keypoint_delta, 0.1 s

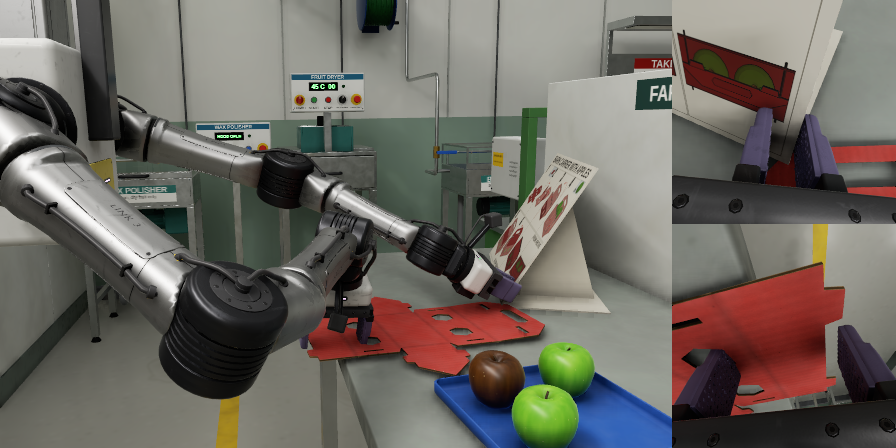R -10 340 877, -11 96 26, -98 -6 -18, 84. L 317 319 1053, 86 48 19, 12 19 -98, 22. Base. Camera 1209, 0 18 98, 100 2 0

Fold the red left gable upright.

R494504497490503494499497500 L504502507500497507501499498 B500500500
